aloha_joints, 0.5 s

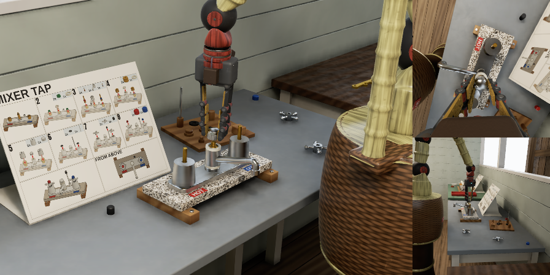R joints -38 5 37 107 0 30 -84, 381 279 166, 0 -1 -100, 84 54 -1, 32. Torso joints 294. Base. Camera -808 1242 810, 72 -57 -40, -60 -80 4
[-0.671, 0.093, 0.654, 1.873, -0.003, 0.524, -1.467, 0.24, 0.294, 0.000, 0.000, 0.000]

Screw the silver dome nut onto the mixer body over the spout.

[-0.671, 0.110, 0.667, 1.868, -0.003, 0.500, -1.467, 0.00, 0.294, 0.000, 0.000, 0.000]
